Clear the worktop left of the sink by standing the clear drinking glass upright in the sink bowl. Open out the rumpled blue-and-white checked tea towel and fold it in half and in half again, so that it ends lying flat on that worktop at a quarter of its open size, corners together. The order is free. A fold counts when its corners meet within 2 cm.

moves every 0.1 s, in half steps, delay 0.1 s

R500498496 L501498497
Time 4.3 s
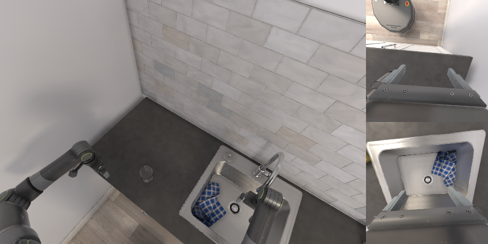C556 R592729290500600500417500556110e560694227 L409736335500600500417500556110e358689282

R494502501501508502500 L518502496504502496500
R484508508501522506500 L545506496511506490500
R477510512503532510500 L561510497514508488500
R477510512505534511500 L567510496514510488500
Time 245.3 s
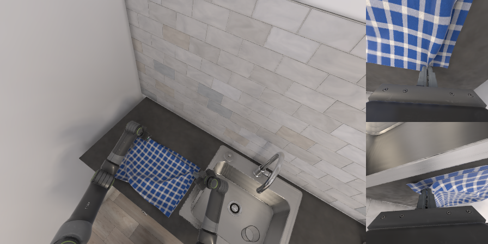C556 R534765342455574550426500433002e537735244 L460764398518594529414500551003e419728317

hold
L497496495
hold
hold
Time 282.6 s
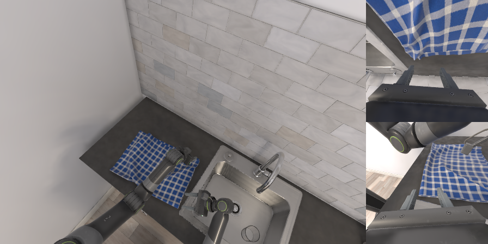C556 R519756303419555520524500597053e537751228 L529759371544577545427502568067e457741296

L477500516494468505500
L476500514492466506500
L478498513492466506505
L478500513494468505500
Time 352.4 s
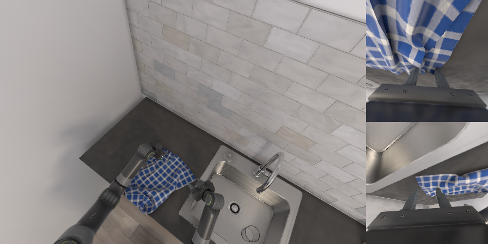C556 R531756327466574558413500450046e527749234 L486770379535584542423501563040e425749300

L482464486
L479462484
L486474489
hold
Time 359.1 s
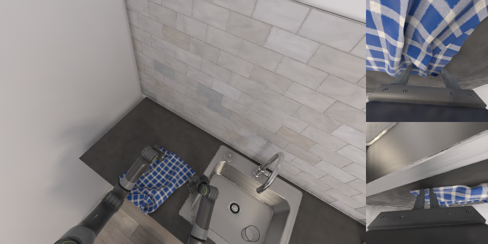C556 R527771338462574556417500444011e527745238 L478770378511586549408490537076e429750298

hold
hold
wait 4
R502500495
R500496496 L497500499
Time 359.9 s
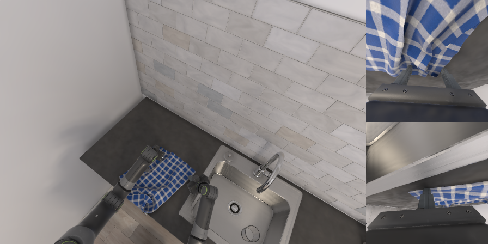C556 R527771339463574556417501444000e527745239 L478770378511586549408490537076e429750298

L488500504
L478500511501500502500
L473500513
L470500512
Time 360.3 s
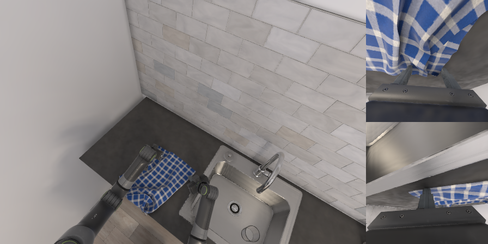C556 R527771338463574556417501444000e527745239 L475770380511586550408490537076e427750299

R501498497 L470500512
L471500514
L471500514
L473498513
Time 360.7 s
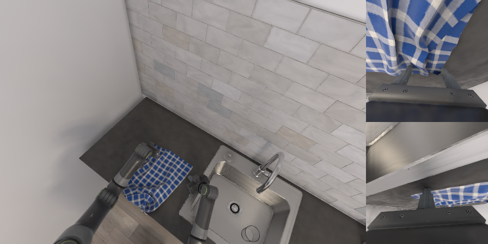C556 R527771338463574556417501444000e527745239 L469770383511586550408490537076e422749301

L484488508
L494478501500502500492
L504474496501510497500
L511478490499520494481
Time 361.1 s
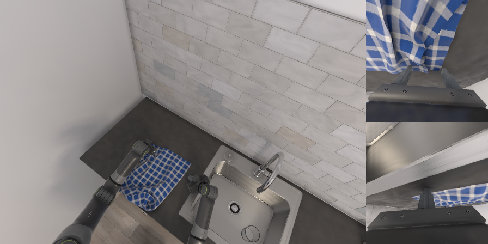C556 R527771339463574556417501444000e527745239 L467767384513586549409491540076e418747303

L513480489498526492500
L511482490499528489480
L513484489497528490500
L513484489497526490500
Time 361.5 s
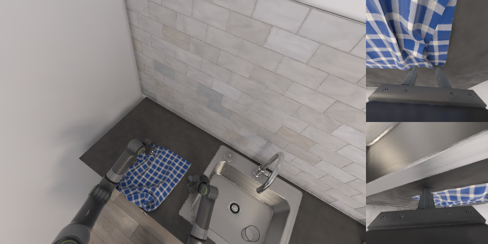C556 R527771338463574556417501444000e527745239 L469764383527586544417497556046e414745304

L507488492499516494500
L502496495
hold
hold
L501498497
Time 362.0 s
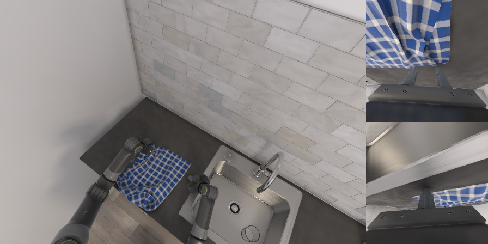C556 R527771338463574556417501444000e527745239 L470762382534585541423500564046e411744305

R501494497500500500516 L501498497500500500492
R501480502501504502500 L504500498500496500500
R500464509504506503529 L508502498500490500485
R495468522503504501500 L510502497498488501500
R490478534500502500537 L510504497498488501492
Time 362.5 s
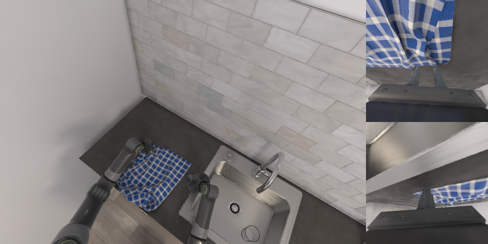C556 R527767340464573557416500446000e527744239 L471763382532585542421500561031e413744305

R484488544 L509504500499488503500
R481494547503500501520 L509502500499488503492
R482502545 L508502498500488500500
R483508537 L510502497500488500494
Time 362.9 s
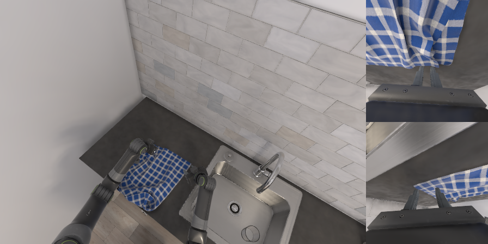C556 R524764350464573558415500447043e528735247 L473764383527586543415500553015e417745305

R486514527 L510502497498488501500
R490522516 L508502498498488501492
R496524504 L508504498500488500500
R498522496500502500500 L510502497500490500500
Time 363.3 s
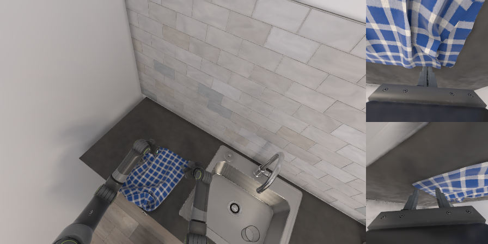C556 R521768357464573558415500447043e528726252 L475765383523586545411500545000e421745304

R501512493 L505500497501494502500
hold
hold
R498504492497500499490
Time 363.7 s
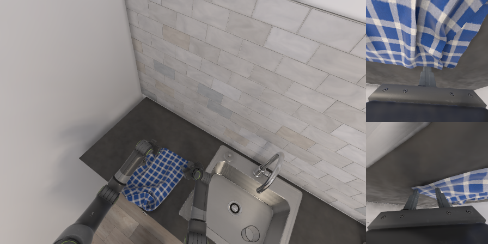C556 R521770358464572559415501447043e528725253 L476766383520586546409500541000e424746303

hold
hold
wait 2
R500504491
hold
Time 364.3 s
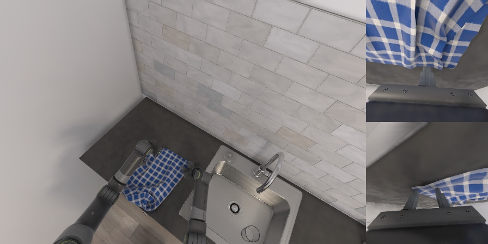C556 R521770358465573559415501447043e528725253 L476766383520586546409500541000e424746303

hold
R498504492498500501497
hold
hold
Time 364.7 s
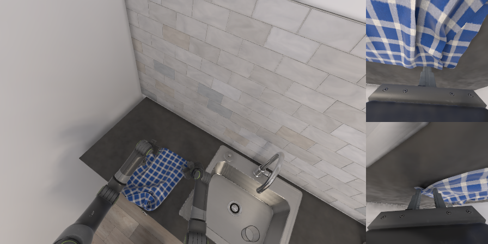C556 R521770358465573559415501447031e528725253 L476766383520586546409500541000e424746303

R500504491500500500490
hold
R497504490498498501500
hold
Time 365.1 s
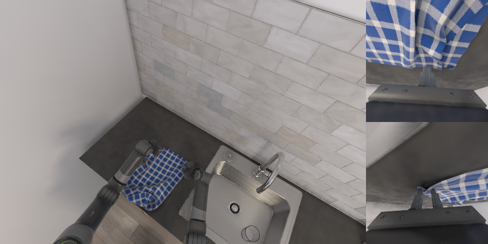C556 R521770358465572559415501447021e528725253 L476766383520586546409500541000e424746303

hold
hold
R500504491498500501490
hold
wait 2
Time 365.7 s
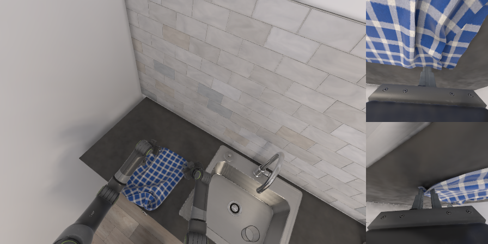C556 R521770358464572559415501447011e528725253 L476766383520586546409500541000e424746303

hold
hold
R498504492497500499494
R498504492497500499494
hold
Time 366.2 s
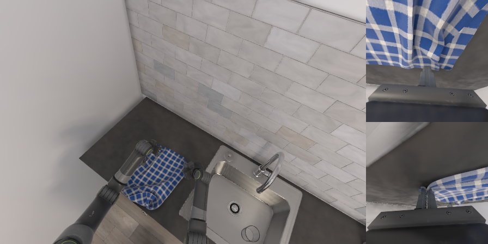C556 R521770358464573558415501447004e528725253 L476766383520586546409500541000e424746303

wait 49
L501504497
L501516497
R500502491 L501522497
R500494491 L501522497
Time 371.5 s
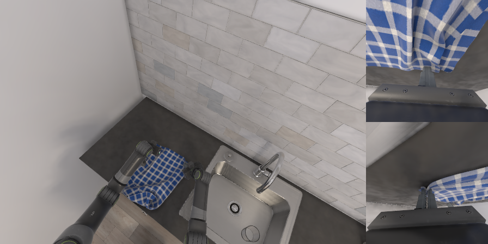C556 R521770358464573558415501447004e528725253 L476769383520587546409500541000e424746303

R498492492 L499514498
L499504498
hold
hold
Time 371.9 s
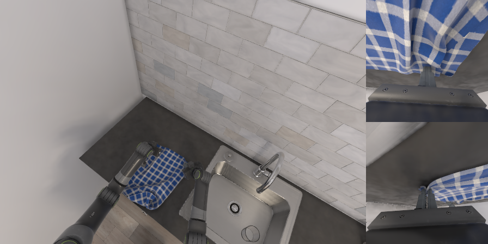C556 R521770358464573558415501447004e528725253 L476771383521586546409500541000e424747302

hold
hold
R501496493
R500496491
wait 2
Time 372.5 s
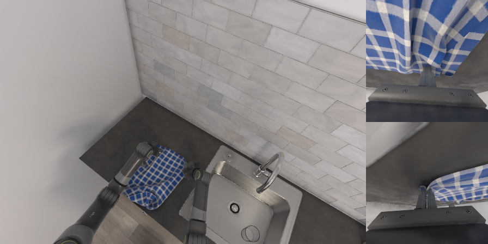C556 R521770357464573558415501447004e528726253 L476771383520586546409500541000e424747302

hold
R508496489
R519496484
R524498481
R524500481 L498500496498498501500
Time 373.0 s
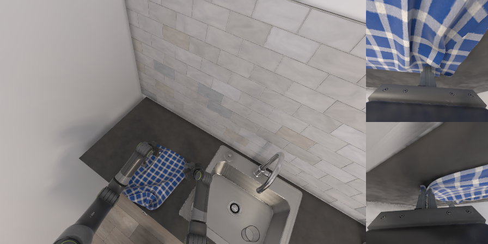C556 R522769356464573558415501447004e529727251 L476771383521586546409500541000e424747302

R524500481
R522498482
R515500486
R509500491 L497502499
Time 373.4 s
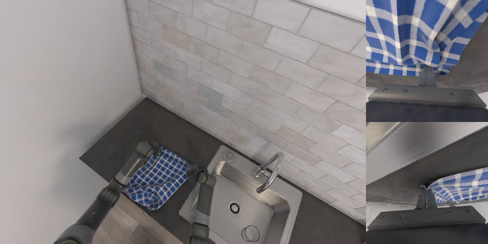C556 R527769353464573558415500447004e531730249 L477771383520587546409500540000e424747302

hold
hold
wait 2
R503504496
R501508497500500500507
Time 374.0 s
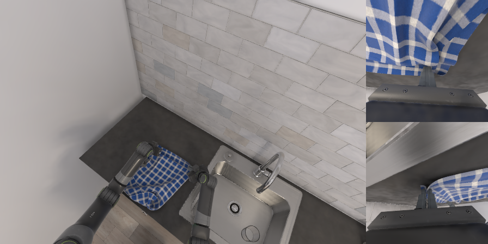C556 R527769353464573558415500447004e531731249 L477771383521587546409500540000e424747302

R501506497
hold
hold
hold
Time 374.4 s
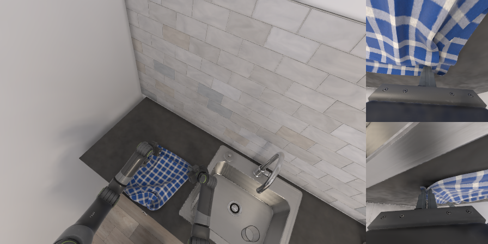C556 R527770353463573558415500447005e531730249 L477771383520587546409500540000e424747302

hold
R500500496499502498511
L497502499500500500500
R498500496500500500511 L497500499
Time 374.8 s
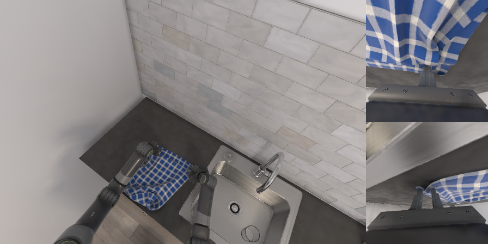C556 R527770353464573558415501447022e531731249 L477771383520587546409500540000e424747302

L499486498
R501500497500500500510 L499472498500500500510
L496466496500502500500
L489466487499506503523
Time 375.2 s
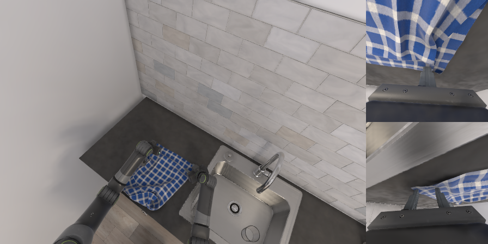C556 R527770353464573558415501447042e531731249 L476767383521587545409501541000e424746303

R499500494 L484470481497508504500
R499498494 L480474478496508502531
R502490490 L480478478498508501500
R505478487 L481478480498508501500
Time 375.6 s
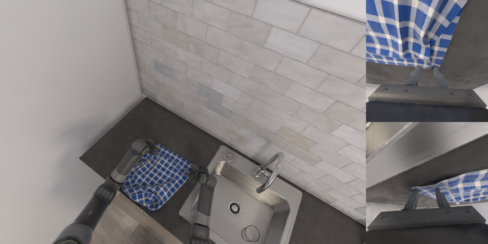C556 R527770353464573558415501447043e531731249 L472761380522588543411500546037e420745304

R506468486 L488486486
R505466484
R507464483
R507464483
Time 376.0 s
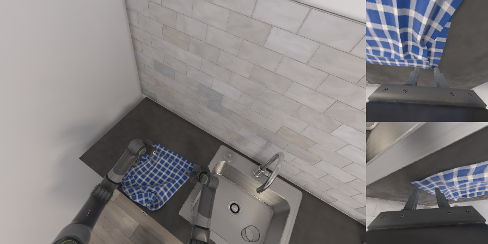C556 R529764351464573558415501447043e531733247 L470759378523588541412500548037e416745305

R503478487
R499492494
hold
hold
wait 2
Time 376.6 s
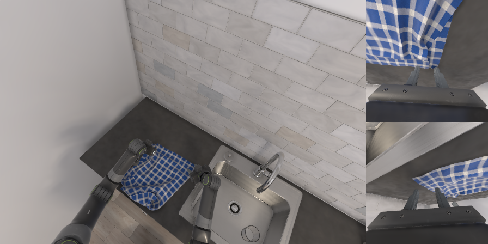C556 R530760349464573558415500447043e532734247 L470759378523588541412500548037e416745305

hold
R499498498
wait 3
L504504489502500504506
L505512484503500505512
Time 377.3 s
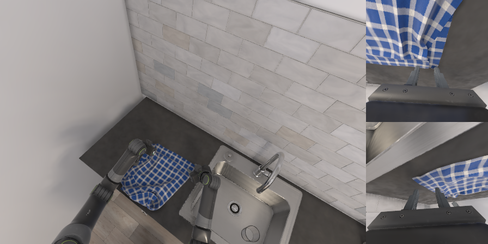C556 R529760350464573558415500447043e532734247 L470759378523588541412500548037e416745305

L506516481503500505500
L506516481504500507513
L505514482504500507500
L505516482503500505500
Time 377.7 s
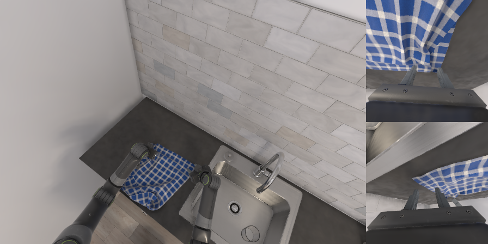C556 R529760349464573558415500447043e532734247 L472763375519588543413495548054e419748301

L502518490504500503500
L502520495
L500522496
L499522498
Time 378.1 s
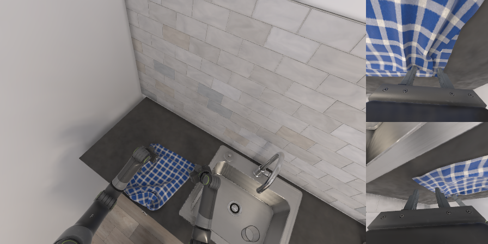C556 R529760349464573558415500447043e532734247 L472767373516588545413492548054e420751298

L499512498
hold
hold
L501500497499500503487
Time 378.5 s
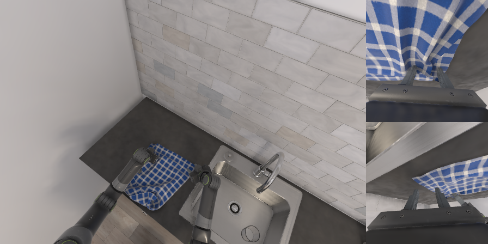C556 R529760349464573558415500447043e532734247 L472770373517588545413492548054e420752296

hold
L501500497500500500500
hold
hold
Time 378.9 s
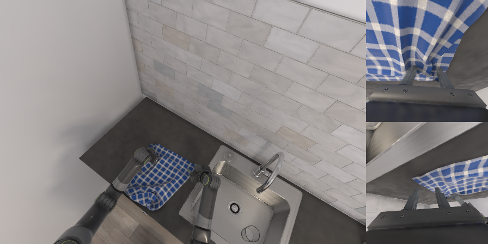C556 R529760349464573558415500447043e532734247 L472770373516588545413492548053e420752297

hold
L501498497501500502486
L506498495
L512498492500500500490
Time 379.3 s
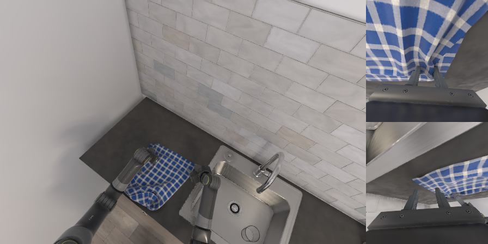C556 R529760349464573558415500447043e532734247 L472771373516588545413491548027e421752297

L513500489500500500490
L513500489500500500491
L513500489500500500492
L513498489500500500495
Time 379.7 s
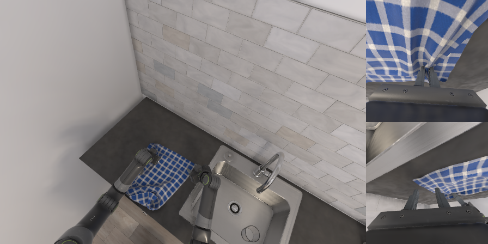C556 R529760349464573558415501447043e532734247 L475771371516588544413491548007e423753296

L513500489
L512500492
L508500494
L503498496
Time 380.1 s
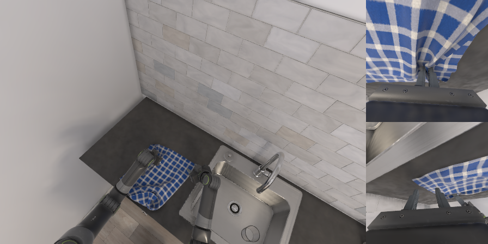C556 R529760349464573558415500447043e532734247 L477771370516588544413492548004e425754294

L497490499
L493484499
L489484501
L486490503
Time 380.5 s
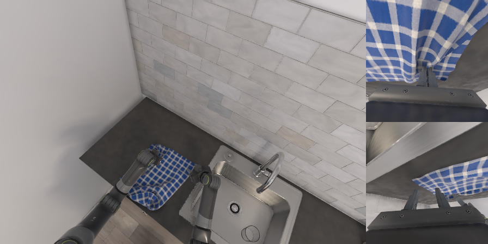C556 R529760350464573558415500447043e532734247 L477770370516588544413492548003e425753295

R500498496 L481494503
L479498503
L482498504
L484498503
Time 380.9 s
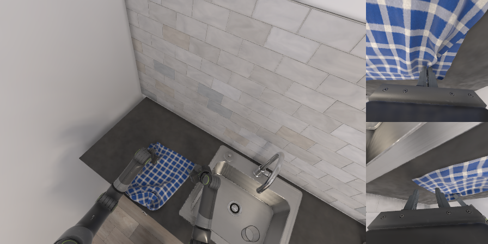C556 R529760349464573558415500447043e532734247 L473769371516588544413492548003e420752297

L489498501
hold
hold
hold
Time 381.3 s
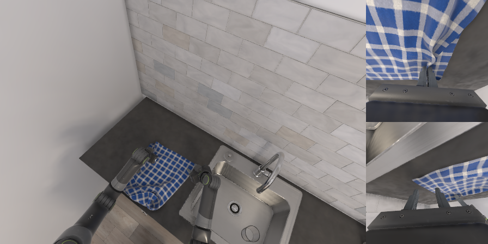C556 R529760349464573558415500447043e532734247 L471769372516588544413492548003e419752297

R497514508
R493528521
R491532522
R492530515
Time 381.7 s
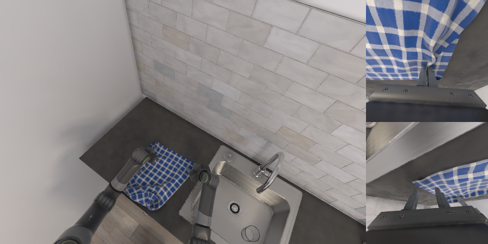C556 R528766354464573558415500447043e532729250 L471769372516588544413492548003e419752297

R495528507
R496524502 L500496496
R499512498
R499504494
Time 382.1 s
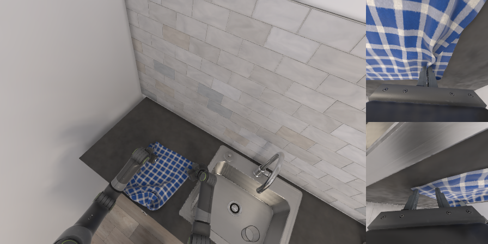C556 R527770356464573559415501447043e532727251 L471768372516588544413492548003e419752297

hold
R499504494498500501490
hold
hold
hold
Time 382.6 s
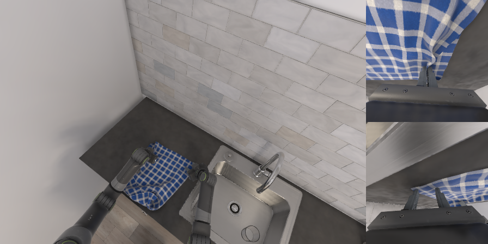C556 R527770356464573559415501447043e532726251 L471768372516588544413492548003e419752297

hold
R499504494497500499497
hold
hold
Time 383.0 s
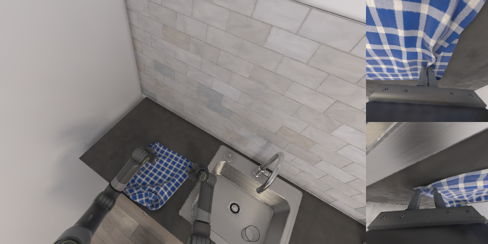C556 R527770356464573559415501447031e532726252 L471768372516588544413492548003e419752297

R498504492500500500490
hold
hold
hold
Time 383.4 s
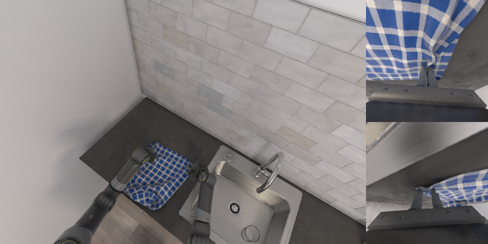C556 R527770356465573559415501448021e532727251 L471768372516588544413492548003e419752297

R500504491498498501490
hold
hold
hold
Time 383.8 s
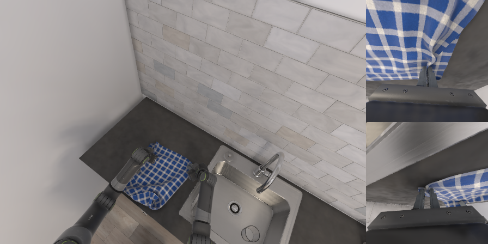C556 R527770356464573559415501447012e532726252 L471768372516588544413492548003e419752297

R501504493498500501494
R501504493498500501494
hold
hold
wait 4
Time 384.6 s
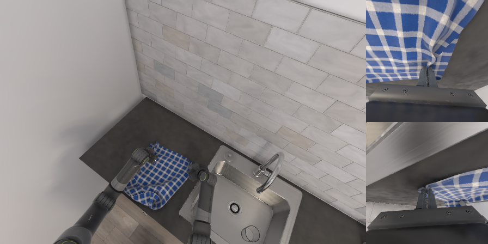C556 R527770356464572559415500447003e532726252 L471768372516588544413492548003e419752297

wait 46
R499502494
R496488493
R495474494
R489462496502502499495
R486460498
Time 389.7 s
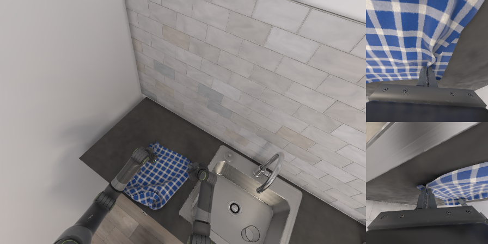C556 R527767356464573558415500447003e532726251 L471769372516588544413492548003e419752297

R482464500503502501500
R480466505504504504500
R478468506504504504500
R478470506505502502500
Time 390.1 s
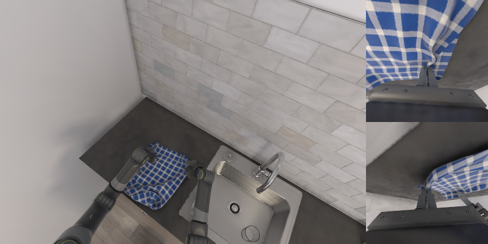C556 R523760358464571561414500449002e529727251 L471768372516588544413492548003e419752297

R487480502
hold
hold
hold
hold
